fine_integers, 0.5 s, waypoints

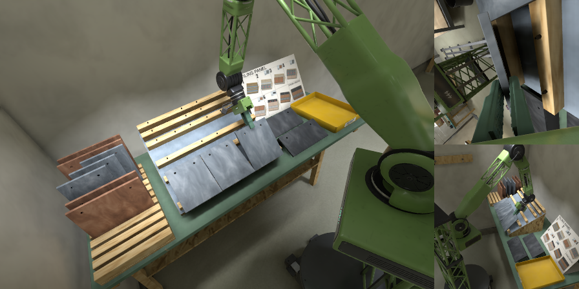R 576 -122 137, -53 27 -80, 72 -36 -59, 11. Camera 248 541 712, 48 -59 -65, -84 -52 -15
57600,-12210,13694,-21853,-13403,4431,1071

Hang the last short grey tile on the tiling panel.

60894,-13899,10480,-23818,-14628,2868,32
